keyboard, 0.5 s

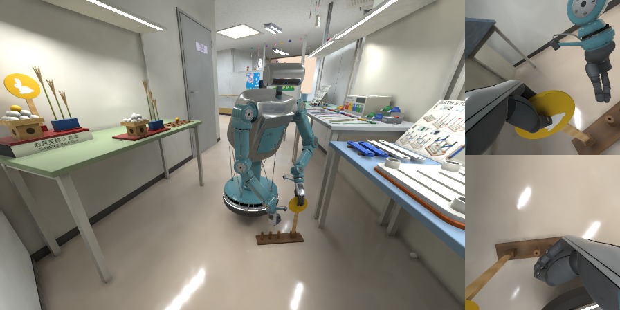R 309 835 915, 62 51 59, -37 86 -36, 0, tips 14 41 123, 21 51 125, 4 49 125. L 431 722 934, -1 100 -4, -6 4 100, 4, tips 15 -37 124, 20 -55 126, 4 -56 125. Base. Camera 1036, -1 37 93, 100 1 0

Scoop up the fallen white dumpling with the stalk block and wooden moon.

L> f6 x4
